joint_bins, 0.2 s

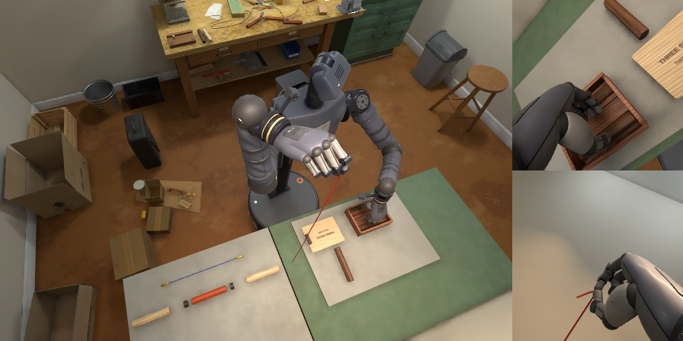R joints 123 28 -10 63 49 -94 -3, 498 -320 1705, 77 28 -57, 54 20 82, 0, tips 17 41 107, 19 51 108, 6 45 63, -10 43 56, -22 42 51. L joints 44 28 -48 110 46 -103 43, 460 104 935, -39 7 -92, -89 23 39, 35, tips 15 -22 124, 21 -71 125, 4 -72 125, -12 -72 121, -28 -72 109. Torso joints 744. Base. Camera 647 -580 2170, -44 23 -87, 47 88 0

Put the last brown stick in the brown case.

128 128 128 128 128 128 128 1 128 128 128 128 128 128 128 128 128 128 128 128 128 128 128 134 122 126 121 134 139 105 108 128 128 128 128 128 128 128 128 128 128 128 128 128 128 128 128 128 128 128
